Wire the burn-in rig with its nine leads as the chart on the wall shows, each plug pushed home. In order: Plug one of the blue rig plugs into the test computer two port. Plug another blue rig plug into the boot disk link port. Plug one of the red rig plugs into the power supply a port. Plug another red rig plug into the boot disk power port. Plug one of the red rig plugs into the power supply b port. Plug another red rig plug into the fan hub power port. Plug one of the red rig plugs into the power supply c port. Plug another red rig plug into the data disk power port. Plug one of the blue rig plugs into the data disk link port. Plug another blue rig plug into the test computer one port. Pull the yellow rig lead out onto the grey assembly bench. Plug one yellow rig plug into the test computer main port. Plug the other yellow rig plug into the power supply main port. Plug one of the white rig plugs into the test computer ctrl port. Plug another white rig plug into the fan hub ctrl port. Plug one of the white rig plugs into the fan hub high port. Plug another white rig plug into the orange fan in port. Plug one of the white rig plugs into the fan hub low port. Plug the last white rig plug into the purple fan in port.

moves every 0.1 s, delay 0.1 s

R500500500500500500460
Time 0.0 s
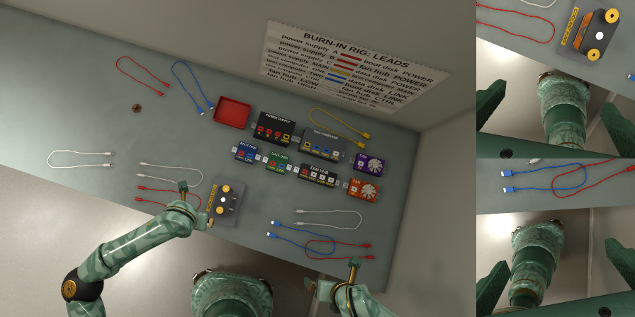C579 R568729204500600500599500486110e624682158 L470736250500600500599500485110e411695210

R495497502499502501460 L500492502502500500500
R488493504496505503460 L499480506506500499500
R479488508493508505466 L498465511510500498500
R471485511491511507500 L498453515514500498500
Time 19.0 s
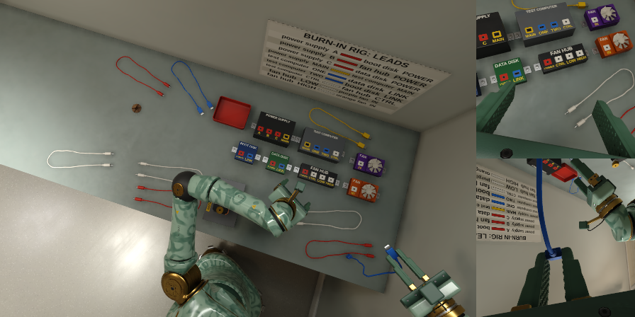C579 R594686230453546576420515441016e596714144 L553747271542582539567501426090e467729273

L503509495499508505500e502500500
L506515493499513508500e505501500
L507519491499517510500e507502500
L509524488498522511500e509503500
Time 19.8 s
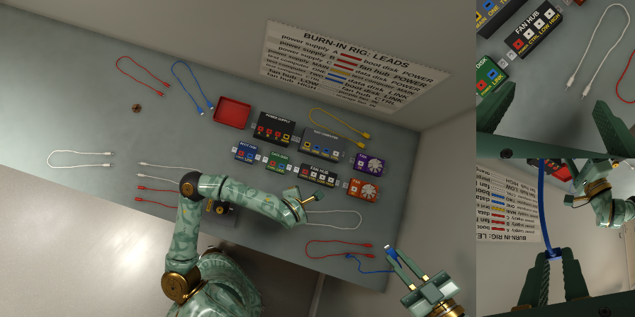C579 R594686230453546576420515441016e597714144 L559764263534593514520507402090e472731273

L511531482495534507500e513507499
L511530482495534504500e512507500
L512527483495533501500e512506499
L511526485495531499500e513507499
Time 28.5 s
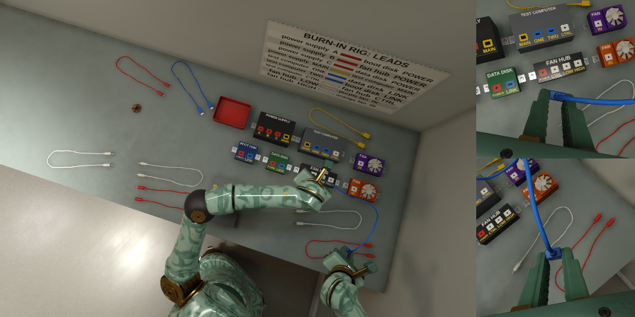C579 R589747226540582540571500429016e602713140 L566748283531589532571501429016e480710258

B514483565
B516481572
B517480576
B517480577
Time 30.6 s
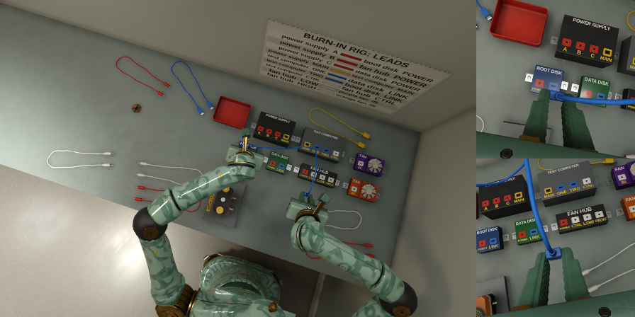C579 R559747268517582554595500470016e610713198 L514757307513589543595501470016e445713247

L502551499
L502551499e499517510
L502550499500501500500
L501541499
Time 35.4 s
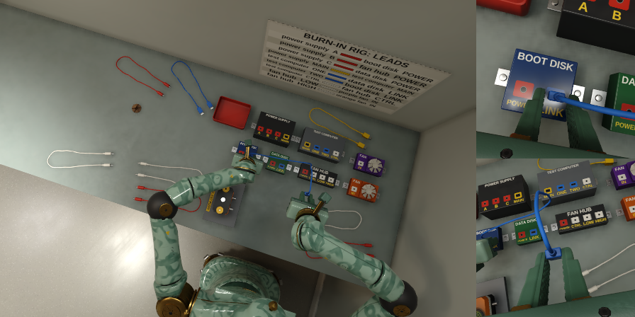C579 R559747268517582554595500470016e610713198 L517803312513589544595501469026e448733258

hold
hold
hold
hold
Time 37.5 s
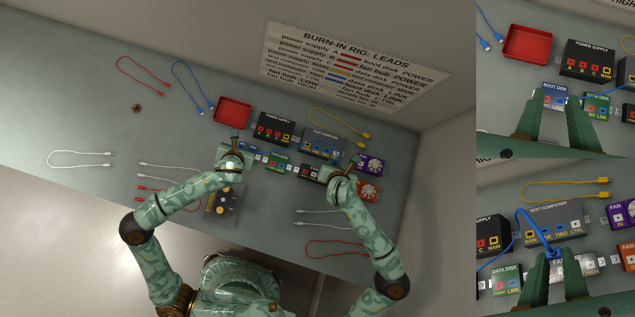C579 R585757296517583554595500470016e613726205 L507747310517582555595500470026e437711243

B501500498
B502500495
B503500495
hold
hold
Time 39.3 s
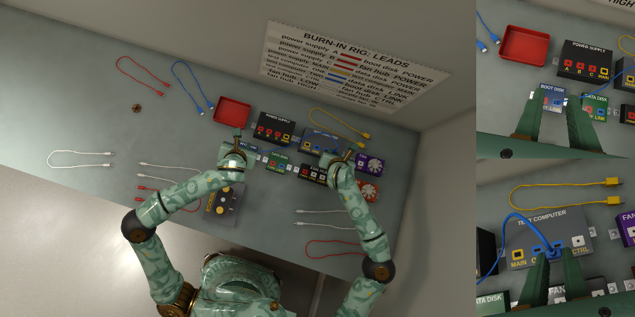C579 R592778311517583553595500469016e609739214 L509747311517582555595500469026e438711245

R500517500
R500506499
hold
hold
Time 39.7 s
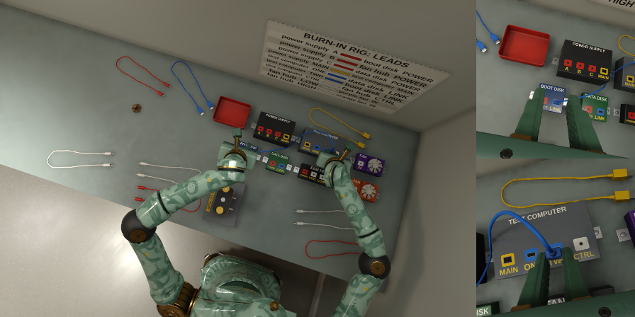C579 R592787312517583553595500469016e609744215 L509747311517582555595500469026e438711245

R500508506500500499500
R501516511
R501519510501499499500
R500515505
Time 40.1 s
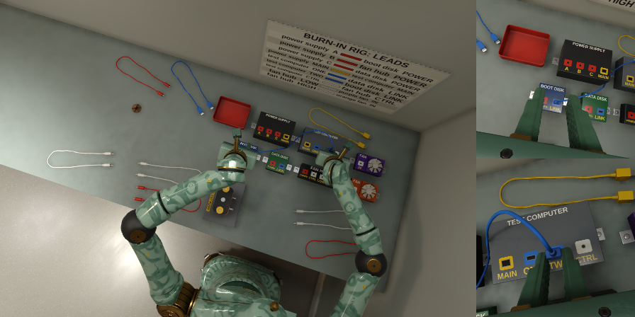C579 R592790315518583553595500469016e607746217 L509747311517582555595500469026e438711245

R500509500
hold
hold
hold
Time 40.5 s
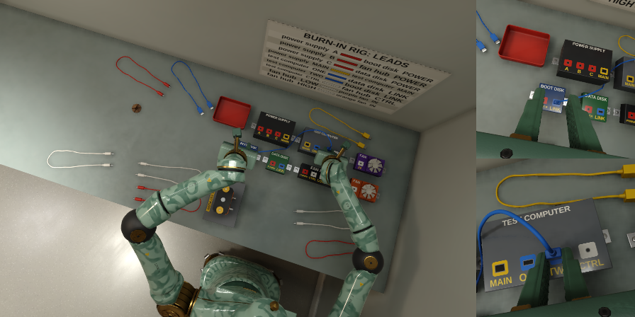C579 R592795316518582554595499470016e607749217 L509747311517582555595500469026e438711245

R501501500
R501502500500501500500
R500504499
R500505499
R500507499
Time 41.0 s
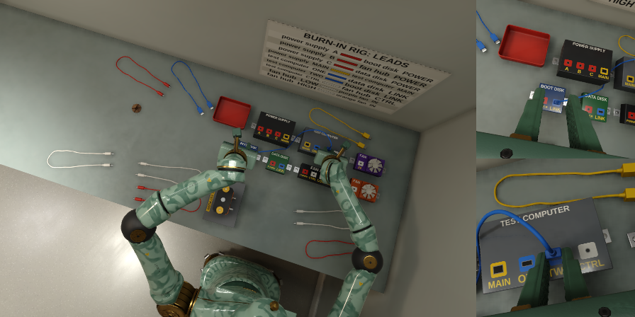C579 R593796316518582554595499469016e606749217 L509747311517582555595500469026e438711245

R500509499
R500508499
hold
hold
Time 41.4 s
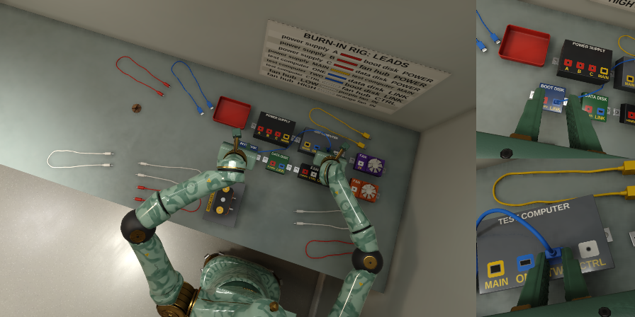C579 R593797316518581555595500469016e607750217 L509747311517582555595500469026e438711245

hold
R501506500
R501509501
R501512501
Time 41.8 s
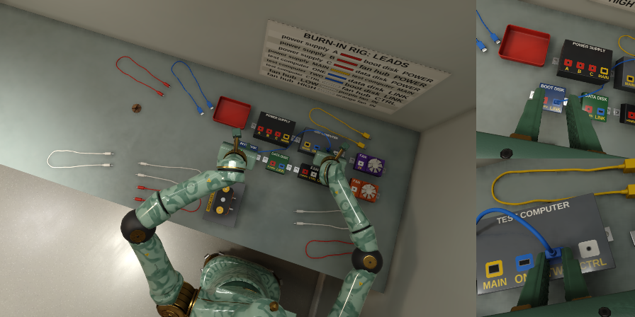C579 R593798316518582555595500469016e607751217 L509747311517582555595500469026e438711245

R501515502
hold
R501516501
hold
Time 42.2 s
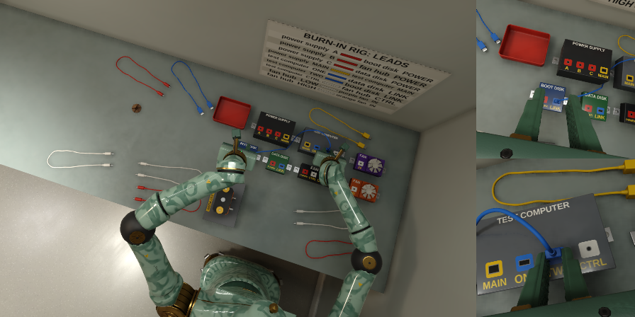C579 R593798316518581556595500469016e607751218 L509747310518582555595500469026e438711245

hold
R500508500
R500501499497500501510
R500499499
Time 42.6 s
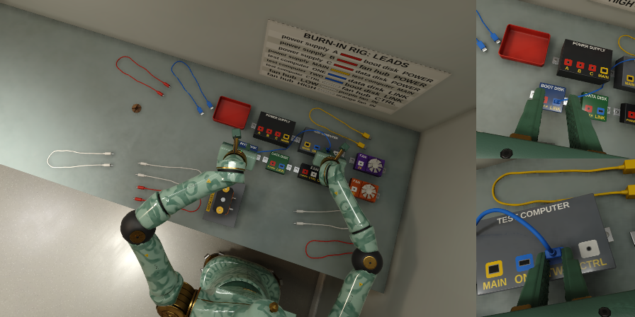C579 R593798316518581555595500469016e607751217 L509747311517582555595500469026e438711245

hold
R499496498
hold
hold
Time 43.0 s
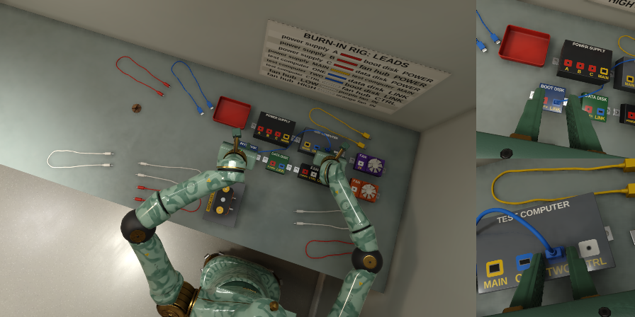C579 R592798316518582554595500469026e607750218 L509747311517582555595500469026e438711245

R496484491
R493467483500500500506
R492458478
R493463480
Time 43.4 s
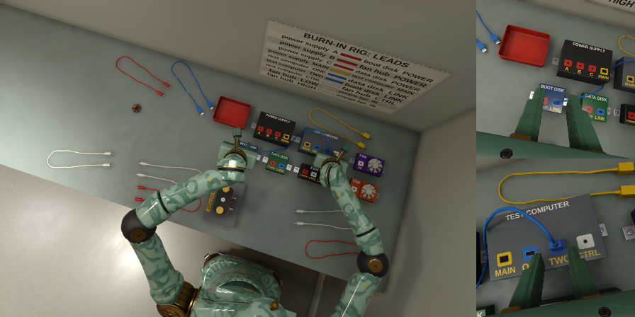C579 R591789312518582554595500469032e609746216 L509747311517582555595500469026e438711245

R496477487
hold
hold
hold
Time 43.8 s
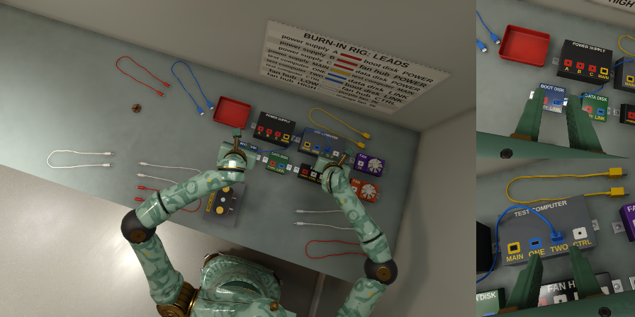C579 R590782308518582554595500469032e612739212 L509747311517582555595500469026e438711245

hold
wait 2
R499499499500502501500
R499499498501504502500
R500498498502507503500
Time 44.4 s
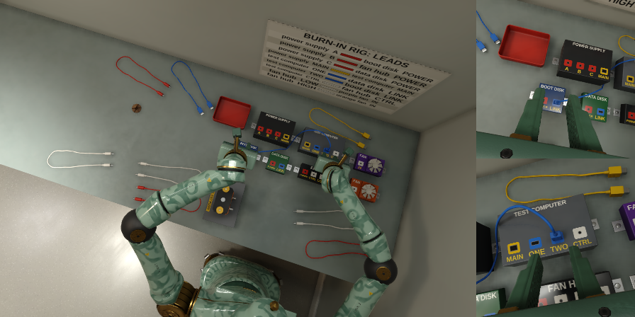C579 R589782307518583553594500467032e612739212 L509747311517582555595500469026e438711245

R500497497502510504500
R500496496503513506500
R500496495503516507500
R501496495504519508500
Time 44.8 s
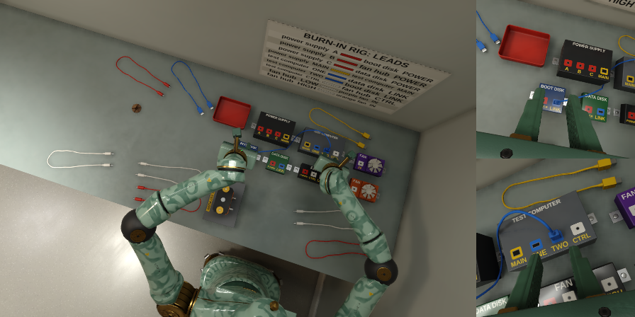C579 R589781306521582553588508453032e612739212 L509747311517582555595500469026e438711245

R500495494505522509500
R500494493506525511500e499494498
R501494492507527512500e499493498
R501494492509529512500e498493499
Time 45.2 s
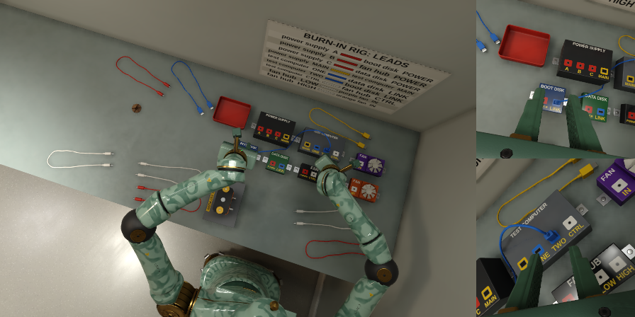C579 R590779304526581552566524429032e611737212 L509747311517582555595500469026e438711245

R501493491510531513500e498491498
R502492491511533513500e497491498
R502492490513534514500e497491499
R502491490515535514500e498492498
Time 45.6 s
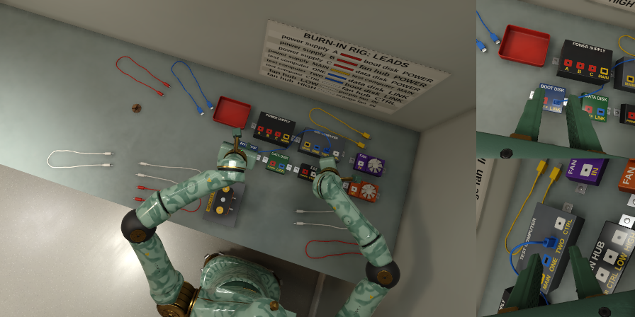C579 R591776301534580550523544413032e611734211 L509747311517582555595500469026e438711245

R502491490516536515500e498490497
R503491490517536515500e498490496
R503491489519536515500e499492497
R504490489520537514500e498492497
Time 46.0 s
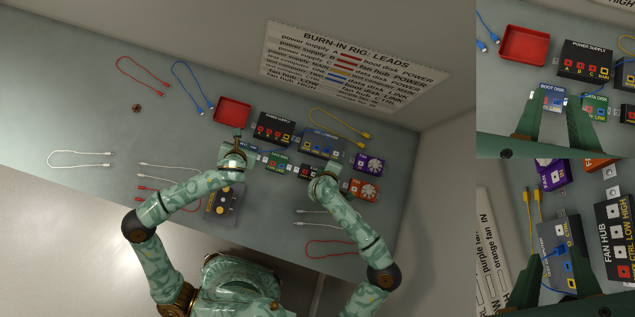C579 R592772296544575549463565433032e610729209 L509747311517582555595500469026e438711245

R503490489521536514500e496491498
R503490489522535514500e496489497
R503491489523534514500e498492497
R504490489524533513500e497491497
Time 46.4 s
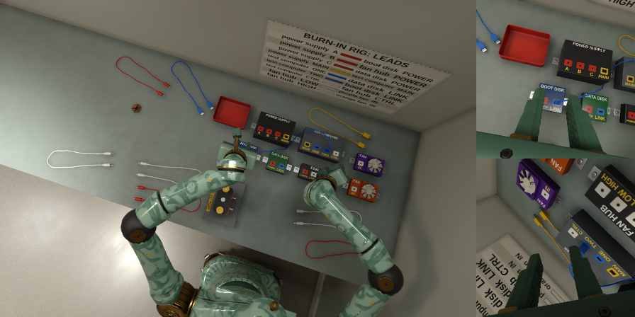C579 R593769292552571547430567476032e609726209 L509747311517582555595500469026e438711245

R503491490523532513500e496491497
R503491490523530512500e496491497
R503491490523528511500e498492496
R503492490522526511500e498493497
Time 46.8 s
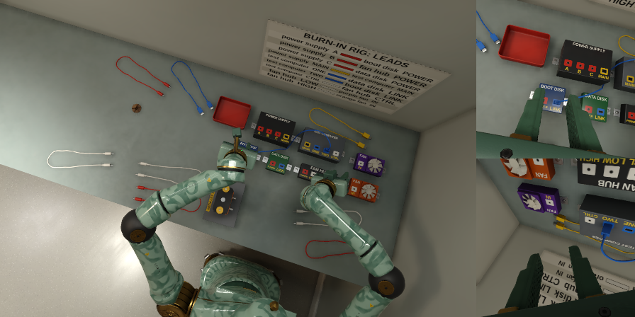C579 R594765288560566545420552530032e608723207 L509747311517582555595500469026e438711245

R503492492522524510500e498494497
R503493492520521509500e498495498
R502494493518519508500e498494497
R502493494517517507500
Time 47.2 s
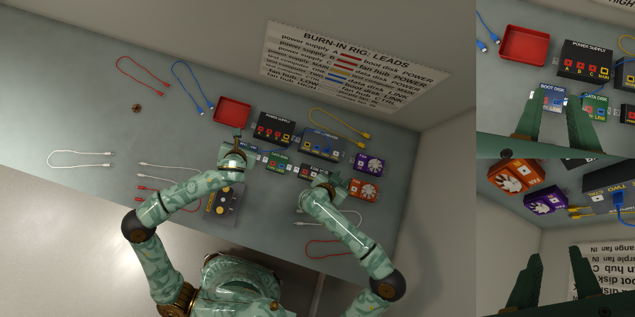C579 R596763285565562544431526567032e607720206 L509747311517582555595500469026e438711245

R501495494514514505500
R501497495512511504500
R501497496510509504500e499497498
R501497496507507503500e498496498
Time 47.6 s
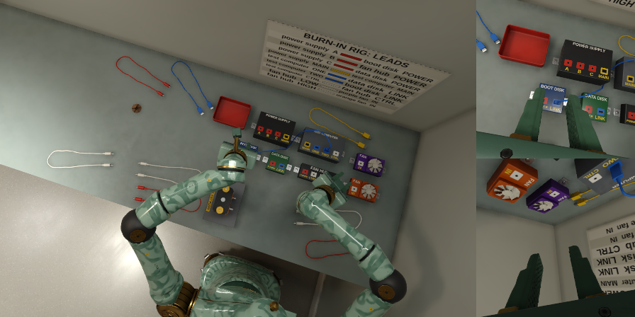C579 R596761283569558543444506582032e607719205 L509747311517582555595500469026e438711245

R501498497504504502500e498497499
hold
hold
R500499500
hold
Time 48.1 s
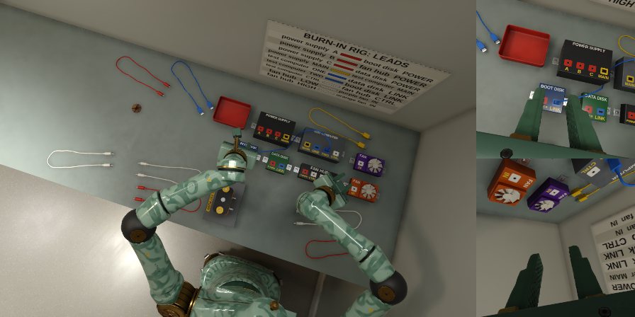C579 R597760282570558543448500585032e606718205 L509747311517582555595500469026e438711245

hold
B499502495
B496508484
B493515469
B491522454
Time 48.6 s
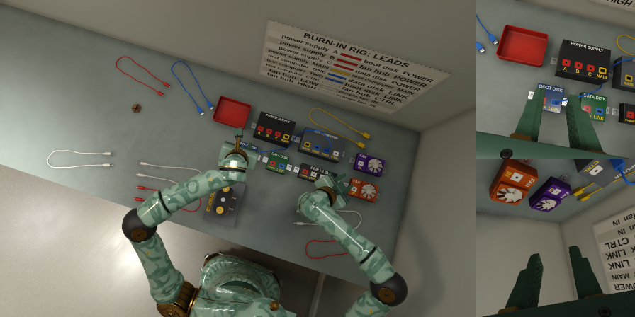C579 R598761281570558541449500586032e606718203 L511747311518582554595500467026e439711246

B489528442
B487533433
B486535427
B485536424
